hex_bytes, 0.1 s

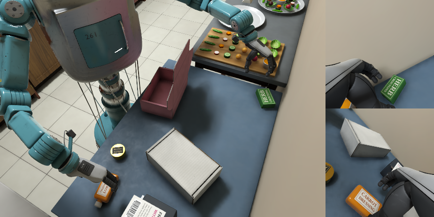R -240 721 270, 0 100 0, 95 0 -32, 76, tips 15 1 124, 21 92 125, 4 92 125. L 374 666 716, -4 94 -33, -91 10 41, 67, tips 16 -6 124, 21 -88 125, 4 -88 125. Base. Camera 790, -4 78 62, 100 5 0

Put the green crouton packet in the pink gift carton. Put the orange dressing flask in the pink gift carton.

80080080080080080036580080080080080080080080080082E79E85B84E7F871E4CF800800800800800800800800800800800800
